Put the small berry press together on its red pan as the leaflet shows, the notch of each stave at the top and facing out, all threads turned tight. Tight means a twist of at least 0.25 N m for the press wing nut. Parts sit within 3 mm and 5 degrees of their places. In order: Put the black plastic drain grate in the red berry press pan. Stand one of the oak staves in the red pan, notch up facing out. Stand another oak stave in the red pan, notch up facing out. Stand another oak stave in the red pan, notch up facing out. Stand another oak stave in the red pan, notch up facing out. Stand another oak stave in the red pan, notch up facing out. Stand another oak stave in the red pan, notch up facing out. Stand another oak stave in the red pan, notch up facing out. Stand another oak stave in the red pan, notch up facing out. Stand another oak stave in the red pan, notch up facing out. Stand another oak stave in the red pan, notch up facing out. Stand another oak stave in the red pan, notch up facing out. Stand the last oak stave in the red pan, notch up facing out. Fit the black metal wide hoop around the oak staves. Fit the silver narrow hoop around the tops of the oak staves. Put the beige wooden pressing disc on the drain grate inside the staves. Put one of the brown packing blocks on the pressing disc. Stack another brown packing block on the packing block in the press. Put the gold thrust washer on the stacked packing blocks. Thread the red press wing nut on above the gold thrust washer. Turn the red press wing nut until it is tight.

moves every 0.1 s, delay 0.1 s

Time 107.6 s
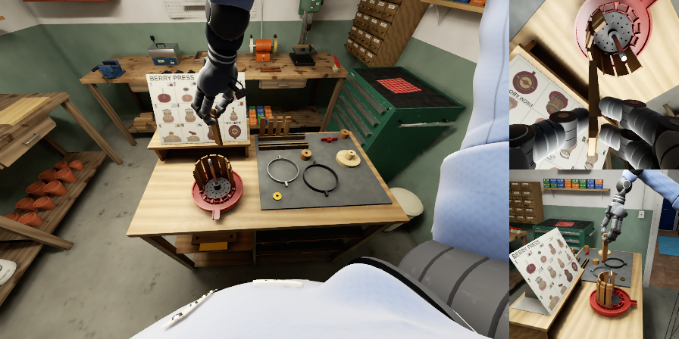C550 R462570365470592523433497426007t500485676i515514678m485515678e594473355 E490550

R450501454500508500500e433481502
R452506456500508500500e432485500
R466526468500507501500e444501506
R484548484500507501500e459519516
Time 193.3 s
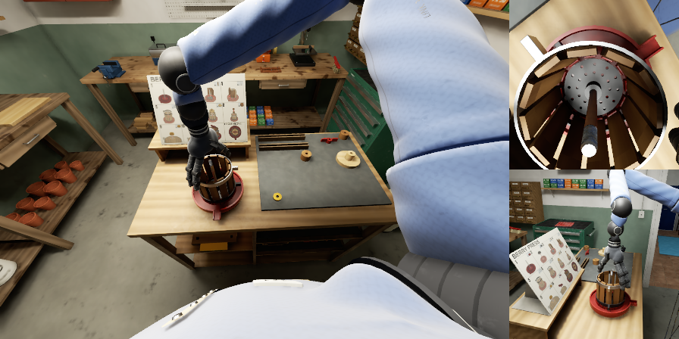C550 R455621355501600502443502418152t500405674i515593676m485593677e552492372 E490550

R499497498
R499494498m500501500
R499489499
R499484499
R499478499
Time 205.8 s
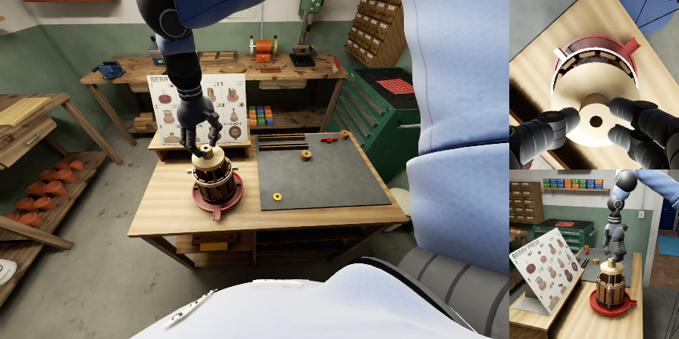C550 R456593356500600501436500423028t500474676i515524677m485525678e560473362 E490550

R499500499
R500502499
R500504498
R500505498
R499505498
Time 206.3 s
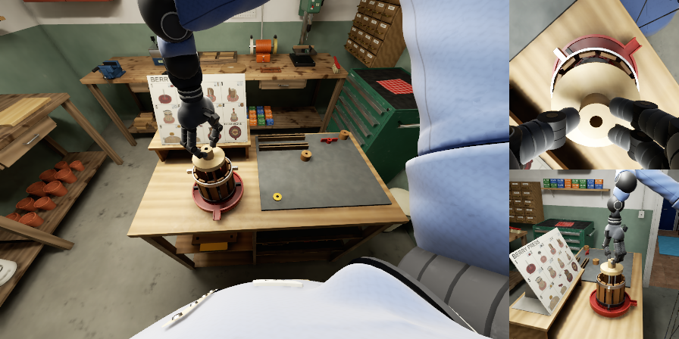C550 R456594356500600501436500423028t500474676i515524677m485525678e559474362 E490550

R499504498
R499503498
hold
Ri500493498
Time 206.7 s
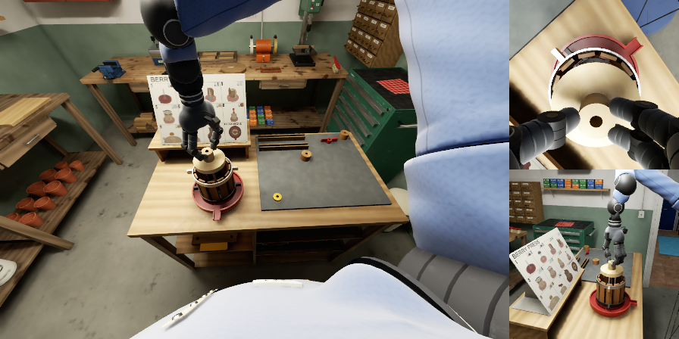C550 R456597356500600501436500423028t500474676i515524677m485525678e559475363 E490550

hold
hold
R499504499
R499514499
R499523499
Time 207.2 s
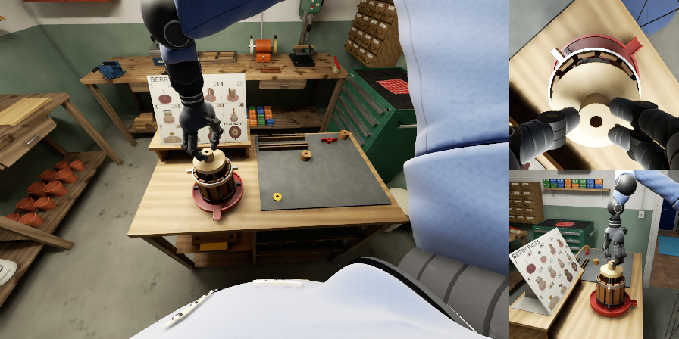C550 R456598356500600501436500423028t500474676i515524677m485525678e559476364 E490550

R499527499
R499529499
R500529499
R499529499
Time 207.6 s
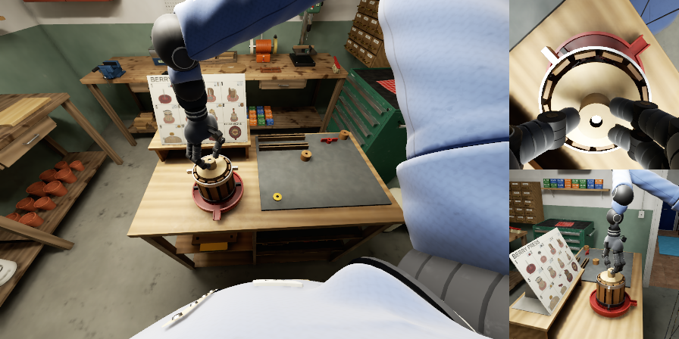C550 R456611356500600501436500423028t500474676i515525677m485525678e556486369 E490550

R499529499
R499528499501500500500
R499524499
R499517499
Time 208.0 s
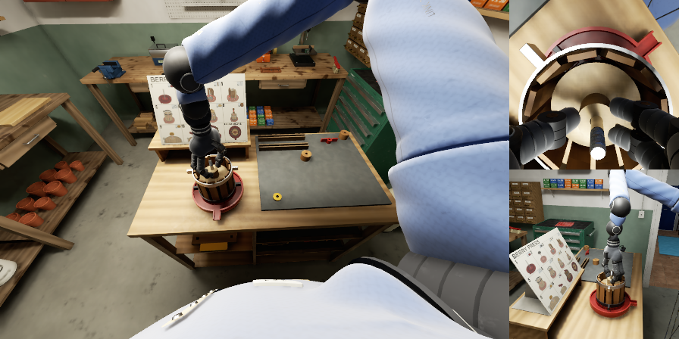C550 R456623356500600501436501423028t500474676i515525677m485525678e554493372 E490550

R500508499
hold
R499498499
hold
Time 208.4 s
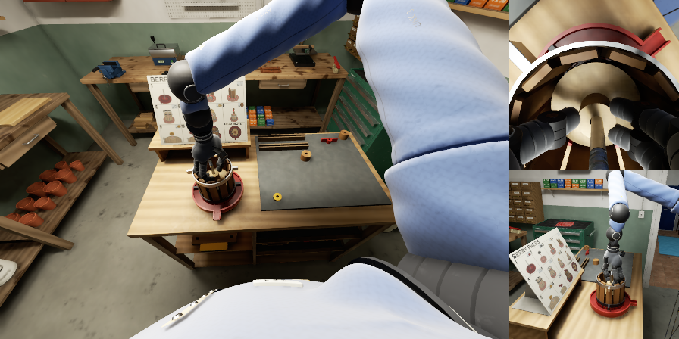C550 R456628356500600501436501423028t500474676i515525677m485525678e553496373 E490550

Rt500507498i500495499m500495499
Rt500501500i500499500m500499500
Rt500499500i500501500m500501500
Rt500498500i500502500m500502500
hold
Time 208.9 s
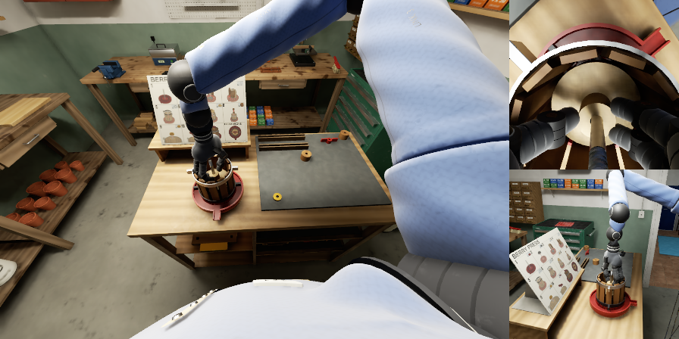C550 R456628356500600501436501423031t500473676i515526678m485527678e553496373 E490550

Rt500498500
Rt500498500i500501500m500501500
Ri500502500
R500498499t500499500m500501500
R499494499
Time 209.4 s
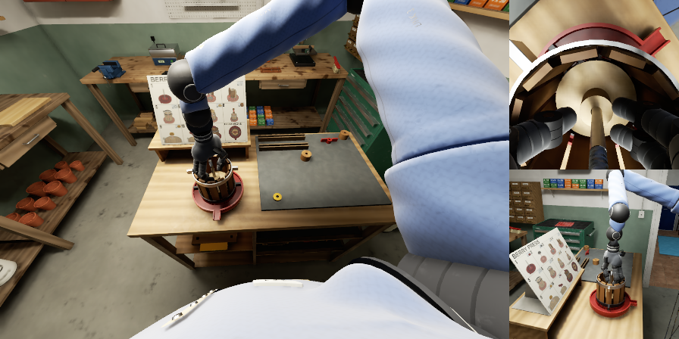C550 R456627356500600501436501423035t500470676i515528678m485528678e553496373 E490550

R499488498
R499480498e506487495
R499475499e507484493
R499473499e507484493
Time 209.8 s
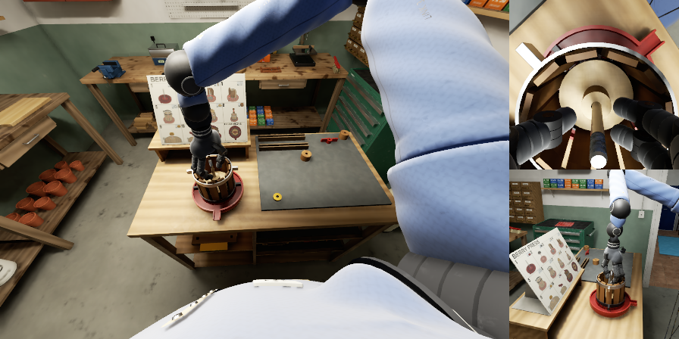C550 R456620356500600502436501423036t500470676i515529678m485529678e555491371 E490550

R499478499
R499488499
R499497499
hold
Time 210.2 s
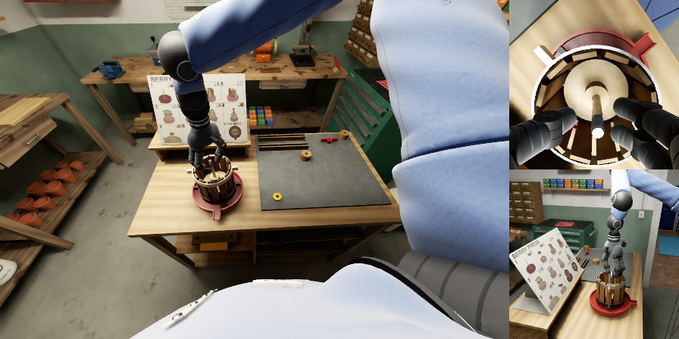C550 R456614356500600501436501423036t500470676i515529678m485529678e556487370 E490550

hold
R499486498t500492500i500508500m500508500
R500472499t500485500i500515500m500515500
R508462502i500513500
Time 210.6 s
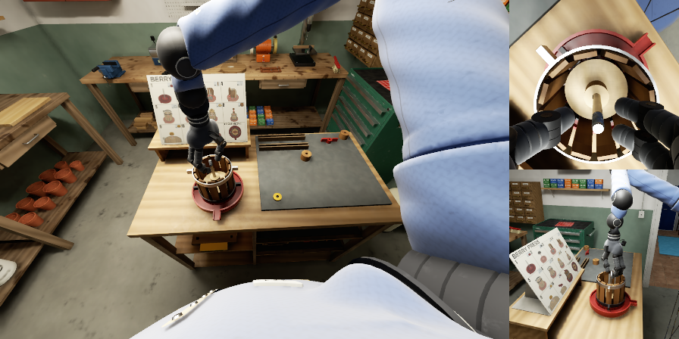C550 R456611356500600501436501423044t500466676i515533678m485533678e556486369 E490550

R520464507e529479487
R535483515
R547506521m500501500
R553519525e552517500
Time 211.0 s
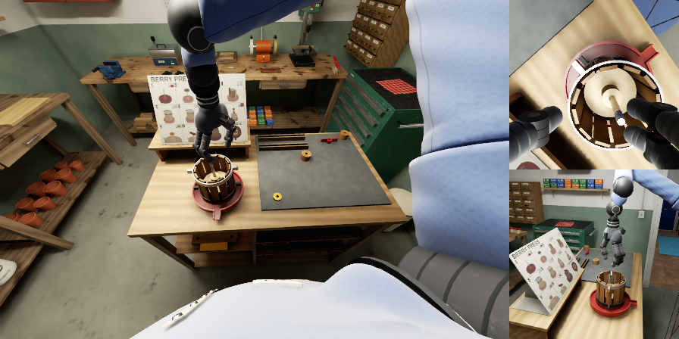C550 R468601361499600502436501423065t500456676i515543678m485543678e568479365 E490550

R554520525e552516497
R553519523e551517495
R552518522e550518493
R552518523e549518491
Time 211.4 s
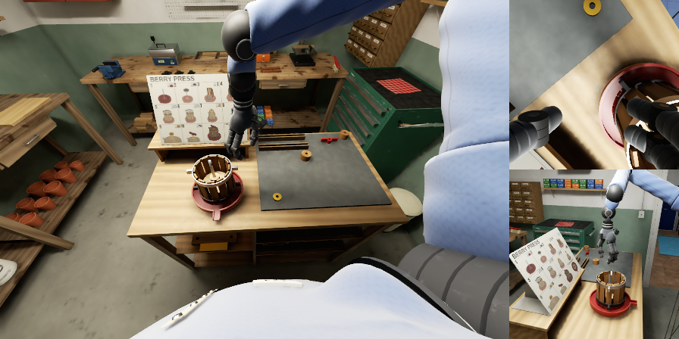C550 R491610372499600501436500423065t500455676i515543678m485543678e590486363 E490550

R553518523e549517489
R553518523e546518488
R553519524e544519487
R553519524500500499500e542520486
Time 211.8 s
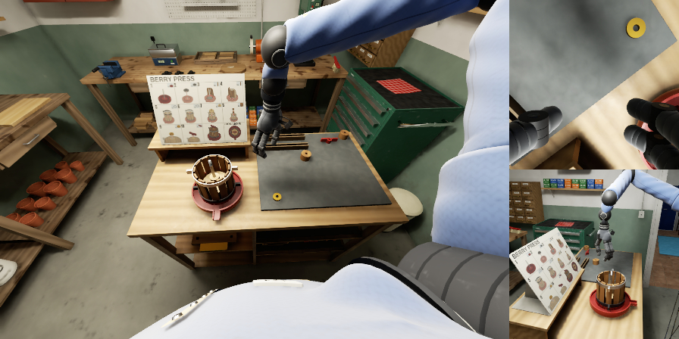C550 R514618382499600501436500423065t500455676i515543678m485543678e610493358 E490550

R554518524e540519484
R553518523e537518484
R553518523e536518483
R553518523e532518484
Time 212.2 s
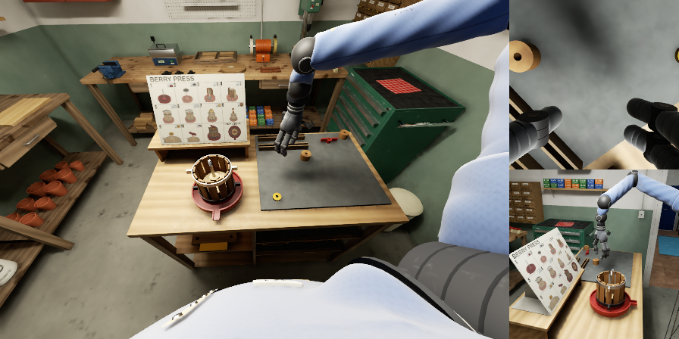C550 R537627393499600500437499423065t500455676i515543678m485543678e627501351 E490550

R553518524e529517484
R551517524e526516485
R547517521e522516487
R534516515
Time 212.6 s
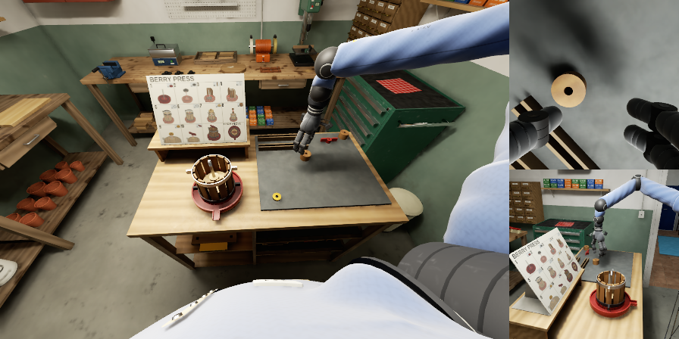C550 R560635403499600500436499423065t500455676i515543678m485543678e640508344 E490550

R520514509e510517497
R508508503e505514500
hold
hold
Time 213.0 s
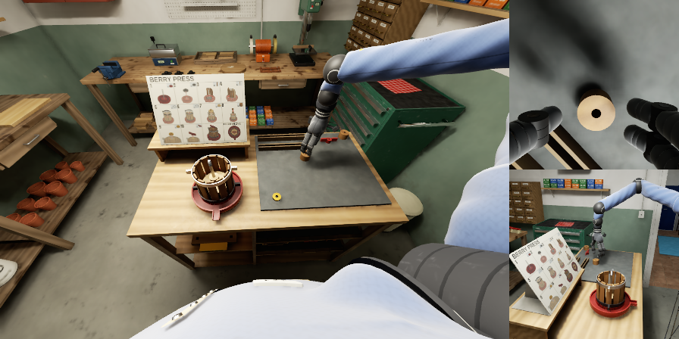C550 R568641407500600500436500423065t500455676i515543678m485543678e645513342 E490550

hold
hold
hold
R496506501
R492514503
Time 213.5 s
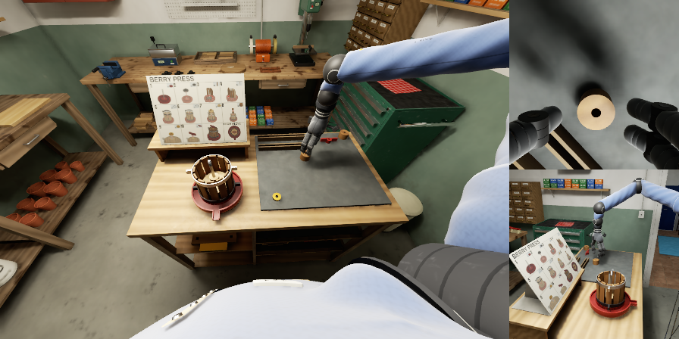C550 R568641407500600500436500423065t500455676i515543678m485543678e644514343 E490550

R492519503e495518510
R494519501e500525507
R498518499e502522504
R499514499
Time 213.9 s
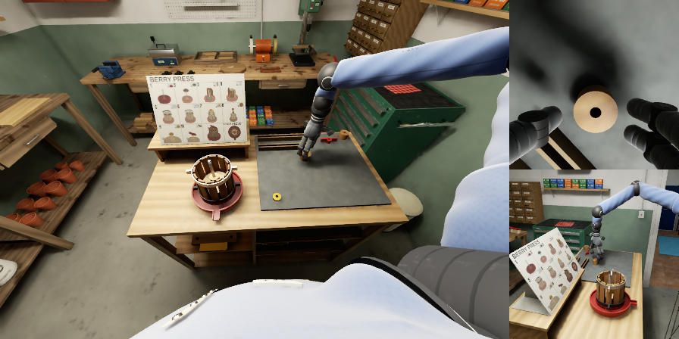C550 R565648408500600500436500423065t500455676i515543678m485543678e643520346 E490550

R499507498
hold
hold
hold
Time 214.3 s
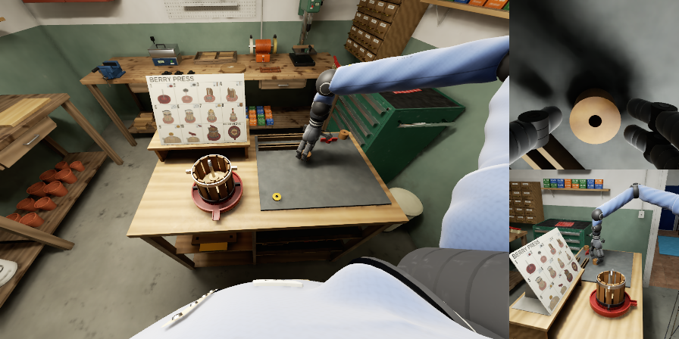C550 R565653408500600500436500423065t500455676i515543678m485543678e643523346 E490550

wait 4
R500497499
hold
R499498499
hold
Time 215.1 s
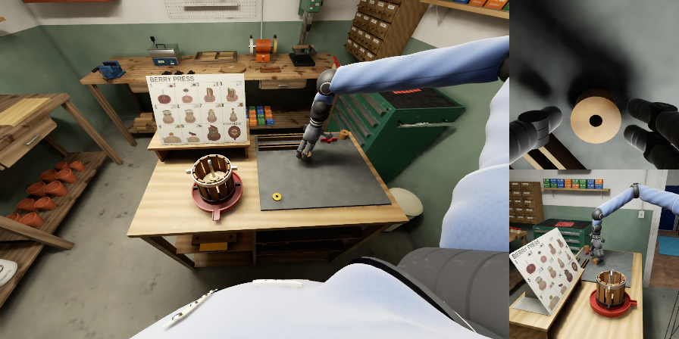C550 R565652408500600500436500423065t500455676i515543678m485543678e643523346 E490550

Rt500508500i500492500m500492500
Rt500512500i500488500m500488500
Rt500512500i500488500m500488500
Rt500512500i500488500m500488500
Rt500502500i500499500m500498500
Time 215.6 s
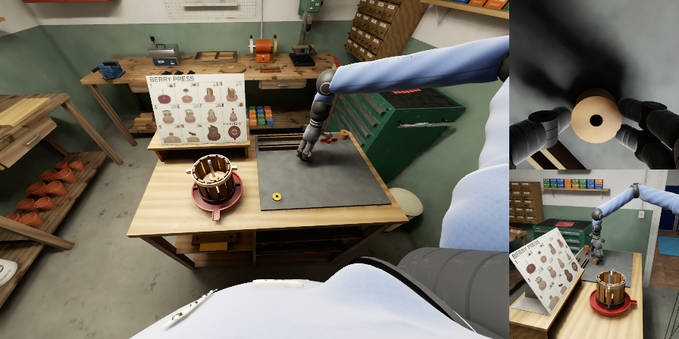C550 R565652408500600500436500423044t500466677i515532678m485533678e643523346 E490550

Rt500505498i500497499m500496498
Rt500509496i500494497m500493497
Rt500511497i500492498m500491498
R498491499t500512497i500491498m500490498
R497477498
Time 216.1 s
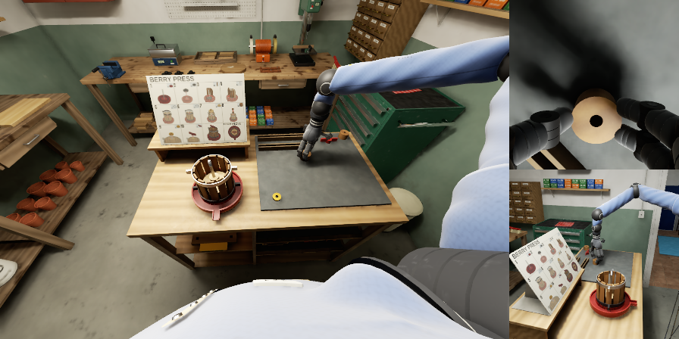C550 R565653408500600500436500423041t500468676i515531677m485532678e643523346 E490550

R486467492i500492498
R468463483e489483505
R453466477499500500500e479480512
R445470474e474482516
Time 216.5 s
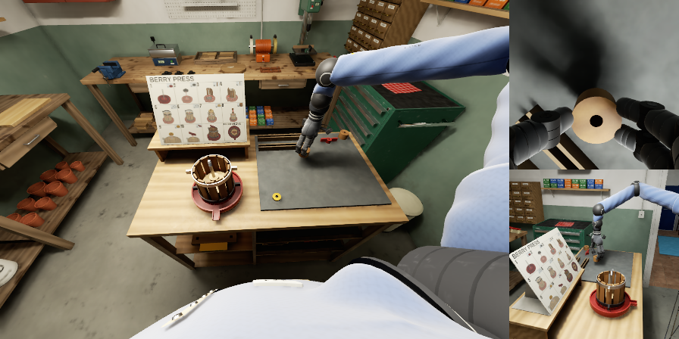C550 R559641405500600501436500423041t500468676i515531678m485532678e641517346 E490550

R443474472e470485518
R443475472e469485518
R444475472e466485518
R443474472e463485518
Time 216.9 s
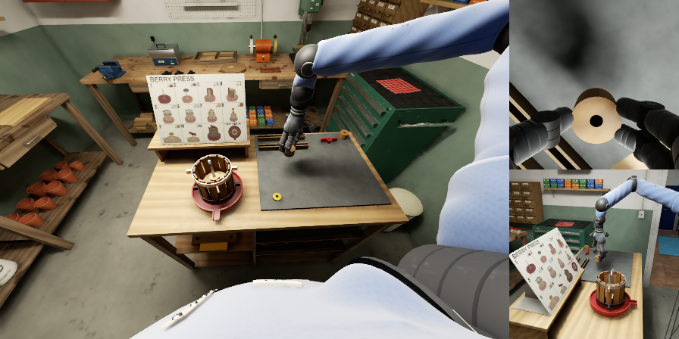C550 R536630394500600501436501423041t500468676i515531678m485532678e630509353 E490550

R443474472e462484517
R443474472e460484516
R443474472e458482514
R443475471
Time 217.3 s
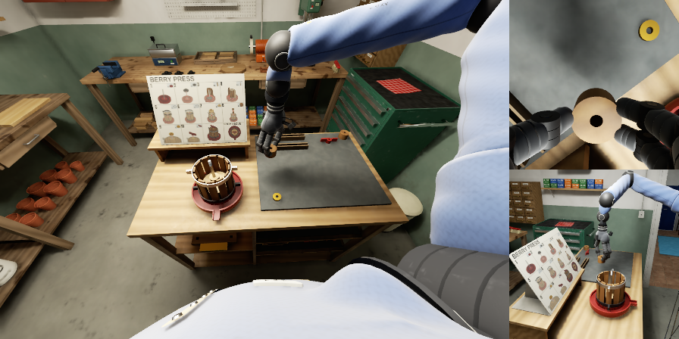C550 R512619383500600501436501423041t500468676i515531678m485532678e612501361 E490550

R444475472
R444474473e453484510
R443474473e451481507
R443474472
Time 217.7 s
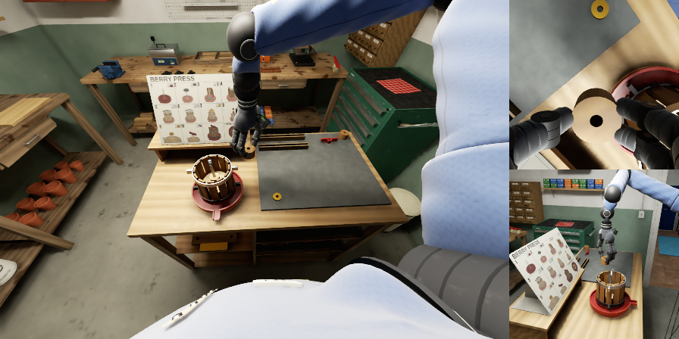C550 R488609372500600501436501423041t500468676i515531678m485532678e592492366 E490550

R444475472
R445476473
R454483477e457484498
R468494484e468480493
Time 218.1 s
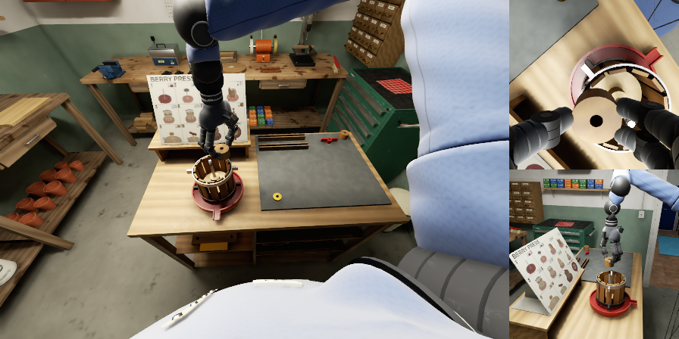C550 R465598360500600500436500423041t500468676i515531678m485532678e569485367 E490550

R483501490e482485493
hold
hold
hold
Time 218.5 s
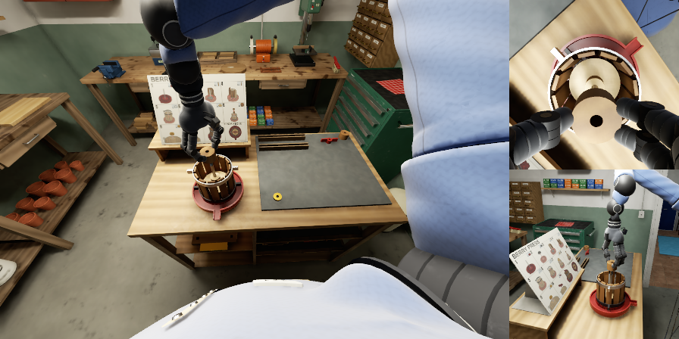C550 R456597356500600500436500423041t500468676i515531678m485532678e560478365 E490550

hold
hold
hold
R498499498
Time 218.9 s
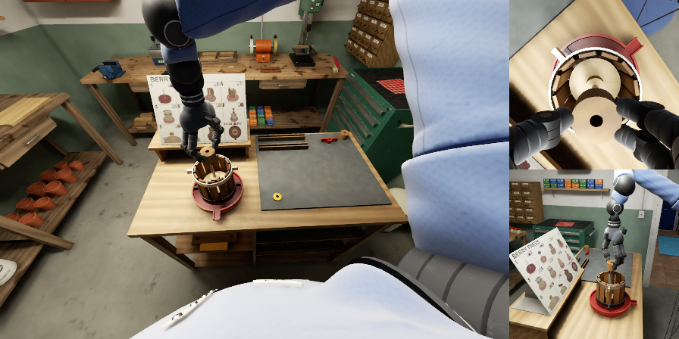C550 R456597356500600500436500423041t500468676i515531678m485532678e560478365 E490550

hold
hold
hold
R499500498
R500503498
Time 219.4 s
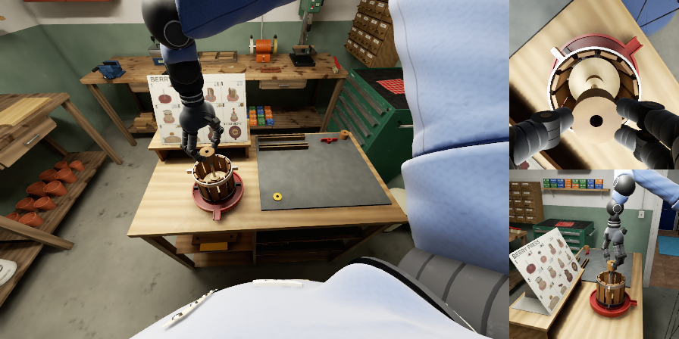C550 R456597356499600500436500423041t500468676i515531678m485532678e559479365 E490550

R500504499499500500500
R500505499
R499504499
R499504499
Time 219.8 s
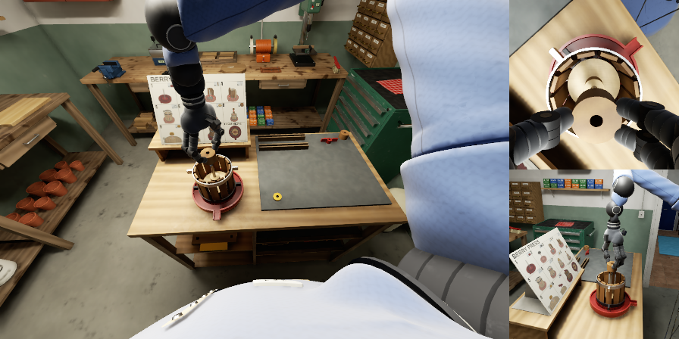C550 R456599356499600499436499423041t500468676i515531678m485532678e560480366 E490550

R499504498
R499504498
R499502498
hold
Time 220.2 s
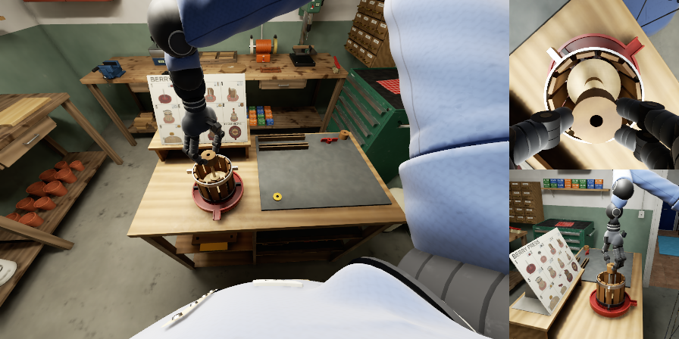C550 R456602356499600499436499423041t500468676i515531678m485532678e559482367 E490550

hold
R499499499
R499506499
R499516499
R499523499
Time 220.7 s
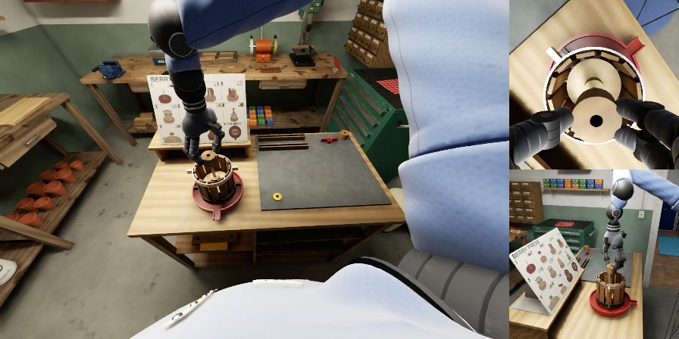C550 R456603356499600499436499423041t500468676i515531678m485532678e559483367 E490550

R499526499
R499527499501500500500
R499527499
R499526499
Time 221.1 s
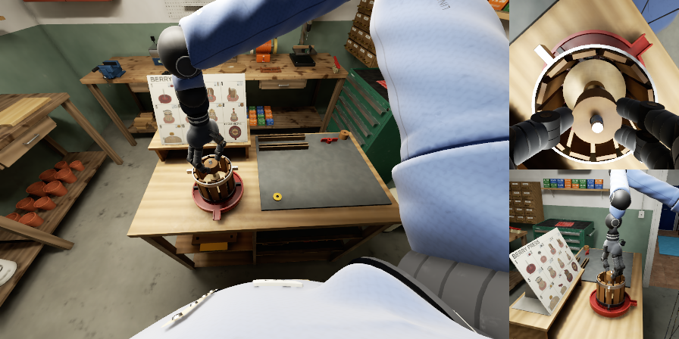C550 R456614356500600499436499423041t500468676i515531678m485532678e557490371 E490550

R500523499
R500515499
R499505499
hold
